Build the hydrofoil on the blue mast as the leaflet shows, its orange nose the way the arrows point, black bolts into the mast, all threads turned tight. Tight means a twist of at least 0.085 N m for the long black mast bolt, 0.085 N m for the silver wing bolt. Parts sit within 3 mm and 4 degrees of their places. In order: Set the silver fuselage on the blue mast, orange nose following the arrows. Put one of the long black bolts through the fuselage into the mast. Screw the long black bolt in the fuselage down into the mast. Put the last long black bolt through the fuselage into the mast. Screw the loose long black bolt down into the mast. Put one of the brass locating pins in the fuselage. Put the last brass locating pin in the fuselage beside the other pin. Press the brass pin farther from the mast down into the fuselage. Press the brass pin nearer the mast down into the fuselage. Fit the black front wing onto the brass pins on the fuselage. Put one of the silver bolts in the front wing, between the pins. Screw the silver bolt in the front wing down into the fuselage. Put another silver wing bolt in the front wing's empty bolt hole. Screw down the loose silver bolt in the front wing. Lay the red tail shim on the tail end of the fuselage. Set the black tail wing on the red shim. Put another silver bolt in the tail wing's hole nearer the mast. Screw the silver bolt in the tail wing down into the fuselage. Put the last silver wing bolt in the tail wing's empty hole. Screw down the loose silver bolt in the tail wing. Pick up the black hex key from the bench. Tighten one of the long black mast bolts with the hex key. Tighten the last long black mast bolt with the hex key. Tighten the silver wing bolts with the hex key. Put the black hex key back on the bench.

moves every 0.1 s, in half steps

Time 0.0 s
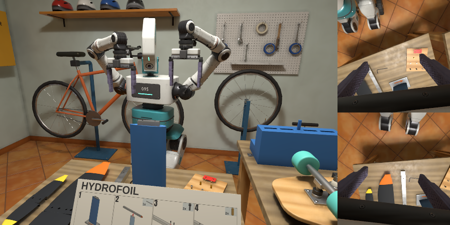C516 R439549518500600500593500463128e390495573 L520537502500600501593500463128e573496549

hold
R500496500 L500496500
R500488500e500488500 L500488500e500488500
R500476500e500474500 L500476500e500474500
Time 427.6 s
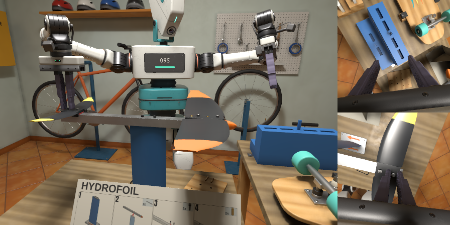C516 R413546422500600500400500492016e374487486 L601529446511594467453476415072e627499527

R500500500500380500500
R500498500500380500500
R500500500500380500500e501502498
R500500500500382500500
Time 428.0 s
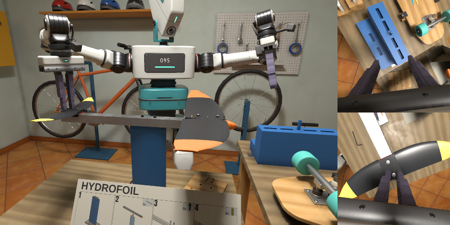C516 R413546422500600500444500417016e374488485 L601529446511594467453476415072e627499527

R502500501500382500500
R500502500500380500500
R498500499500380500500
R498500499500380500500e501502498
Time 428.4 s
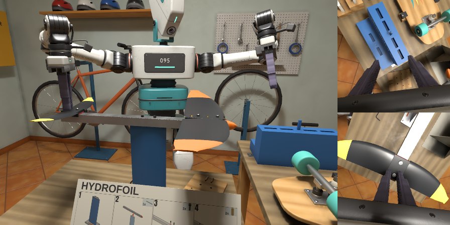C516 R413546422500600500529499404016e373491485 L601529446511594467453476415072e627499527

R500500500500380500500
R502500501499380502500
R500500500499382502500
R500500500500382500484e501502498
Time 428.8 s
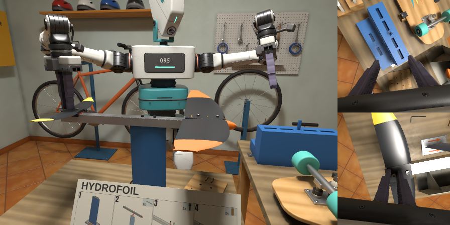C516 R413546422500600499593500463016e373492485 L601529446511594467453476415072e627499527

R500500500502380501500
R500500500500388500500
R500500500500430500500
hold
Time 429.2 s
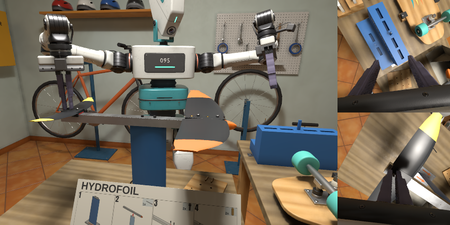C516 R413546422500600500594500535008e373493484 L601529446511594467453476415072e627499527

R500500500499496502500
hold
R500500500500500500500
hold
hold
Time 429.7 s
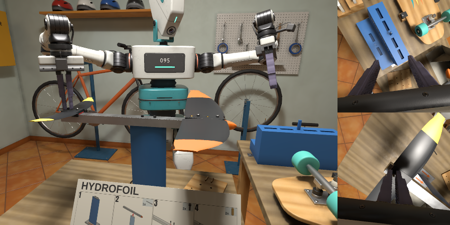C516 R413546422500600500593500537008e373493484 L601529446511594467453476415072e627499527

R500500500500550500500
R500502500500600500500e501492502
R500502500500618500500
R498500499500618500500
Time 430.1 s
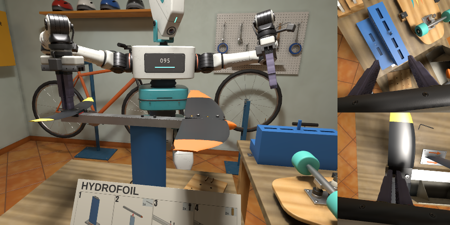C516 R413546422500600500595500469008e374491484 L601529447511594467453476415072e627499527

R498500499500620500500e499492504
R498502499500620500500
R498502499500620500500
R498502499500620500500
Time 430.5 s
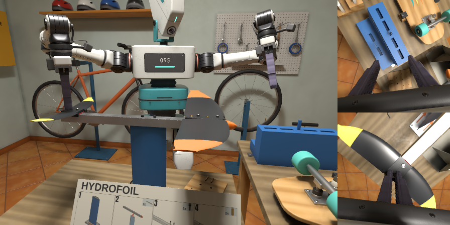C516 R414546422500600500535500406008e374490484 L601529446511594467453476415072e627499527

R498502501500620500500e501490504
R498500501500620500500
R498500501500620500500
R498502501500620500500
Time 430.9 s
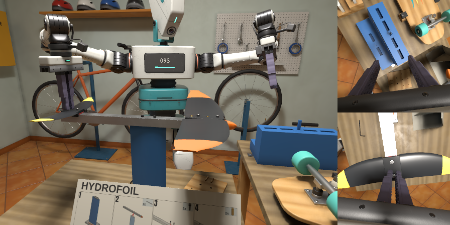C516 R414546422500600500449500414008e374489485 L601529446511594467453476415072e627499527

R497502503500618500500e501488504
R497502503500618500500
R497502503502620501500
R497500503502620501500
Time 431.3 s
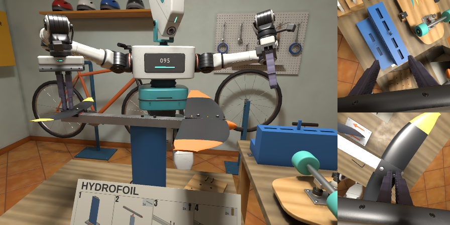C516 R413546421500600499401500486008e374487486 L601529446511594467453476415072e627499527

R499500504502620501500
R499500504502620501500e503488503
R499500504502618501500
R499500504502618501500
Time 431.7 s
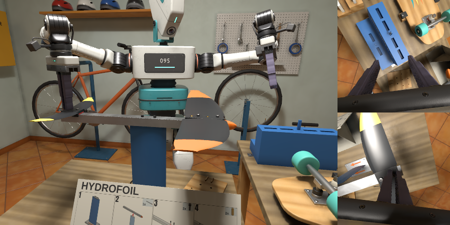C516 R413546422500600499427500568008e375485486 L601529446511594467453476415072e627499527

R499500504500620500500e503486503
R499500504500620500500
R501500502501620498500
R501500502501620498510
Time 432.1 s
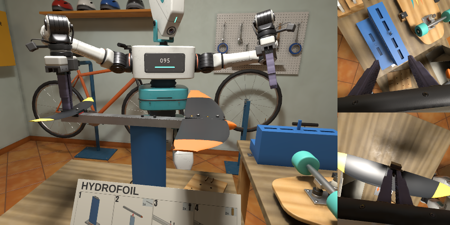C516 R413546422500600499508501600008e375483487 L601529446511594467453476415072e627499527

R501500502501618498508
R499500502502602501500e506486502
R500500500502520501500
R501500498500432500500
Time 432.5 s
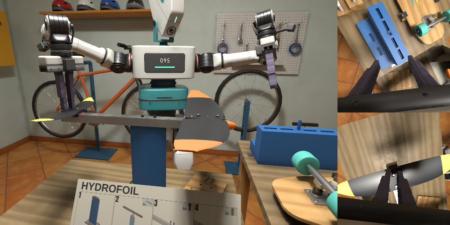C516 R413546422500600500545500589016e376482487 L601529447511594467453476415072e627499527

R500502500500388500500
R499500502500380500500e496508499
R500500500500380500500
R500500500500380500500
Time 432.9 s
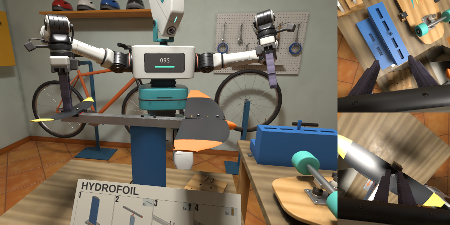C516 R413546422500600500459500591016e375484487 L601529447511594467453476415072e627499527

R500500500500382500500
R500500500500382500500e498506499
R500500500500380500500
R501500498500380500500
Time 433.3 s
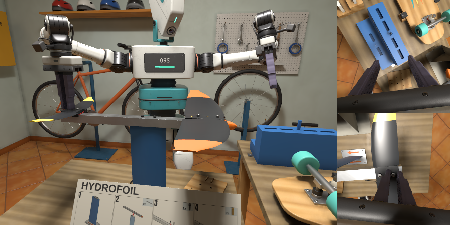C516 R413546422500600500403500526016e374486486 L601529447511594467453476415072e627499527

R500500500500380500500
R500500500500380500500e498506501
R500500500500380500500
R500500500500382500500
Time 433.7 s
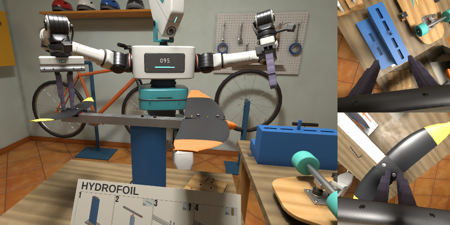C516 R413546422500600500420500440016e374488485 L601529446511594467453476415072e627499527

R500500500500382500500e498504499
R500500500500380500500
R500500500500380500500
R500502500500380500500
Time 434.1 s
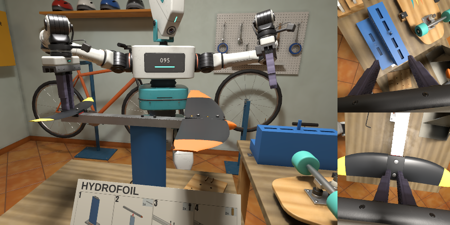C516 R413546422500600500496500400016e374490485 L601529446511594467453476415072e627499527

R500500500500380500500e500504500
R500500500500380500500
R500498500500382500500
R500500500500382500500e498504499
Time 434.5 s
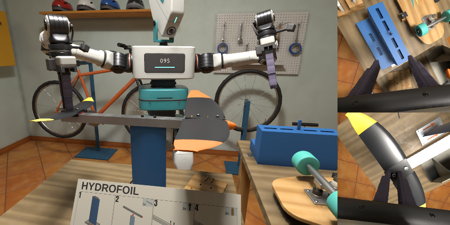C516 R413546422500600500575500434016e374491485 L601529446511594467453476415072e627499527

R500502500500380500500
R500500500499380502484
R500500500499380502500
R500500500500388500500e500500500
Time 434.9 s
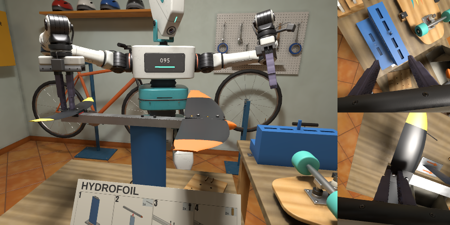C516 R413546422500600500598500517016e373493484 L601529446511594467453476415072e627499527

R500500500500430500500
hold
hold
hold
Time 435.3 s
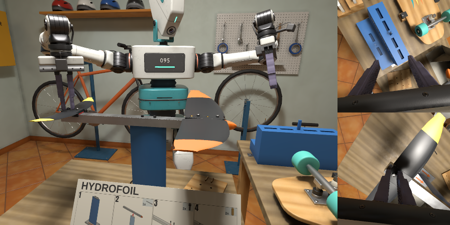C516 R413546422500600499593500537013e373492484 L601529446511594467453476415072e627499527

hold
hold
hold
R500500500500548500500
R500500500500598500500
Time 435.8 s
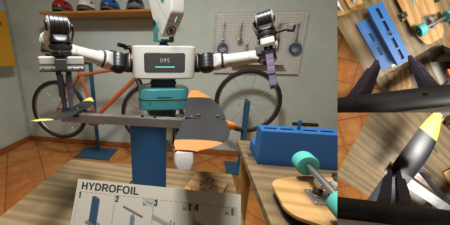C516 R413546422500600499597500523009e373492484 L601529446511594467453476415072e627499527

R498500499500618500500
R498500499500620500500e501492502
R498500499500620500500
R498500499500620500500
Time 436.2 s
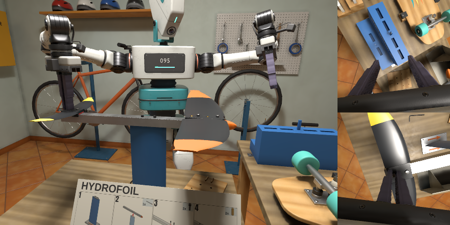C516 R414546422500600500580500439009e374491484 L601529447511594467453476415072e627499527

R498500499500620500500e498492506
R498500501500620500500
R498500501500620500500
R498500501500620500500e498494506
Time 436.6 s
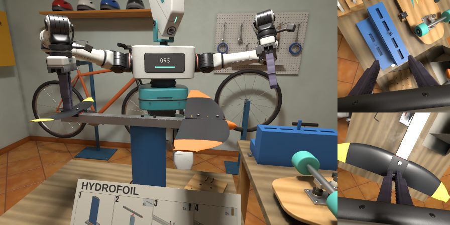C516 R414546422500600500502500400009e374490485 L601529446511594467453476415072e627499527

R498500501500620500500
R498500501500620500500
R498500501500618500500e501490504
R497500503500618500500
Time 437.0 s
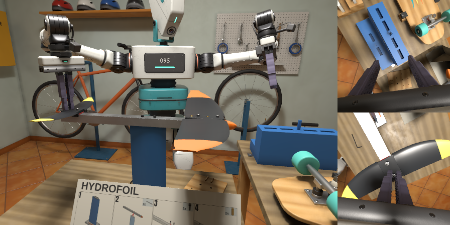C516 R414546422500600500424500435009e374488485 L601529446511594467453476415072e627499527

R497500503500620500500
R497500503500620500500
R499500504502620501500e503486503
R499500504502620501500
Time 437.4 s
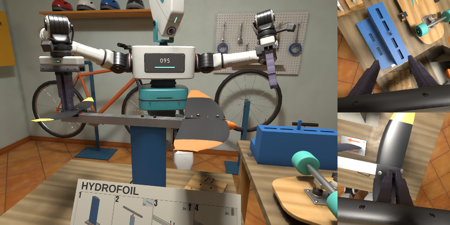C516 R413546422500600499402500519009e374486486 L601529446511594467453476415072e627499527

R499500504502620501500
R499500504500620500500
R499500502501620498500e503488503
R499500502501618498500
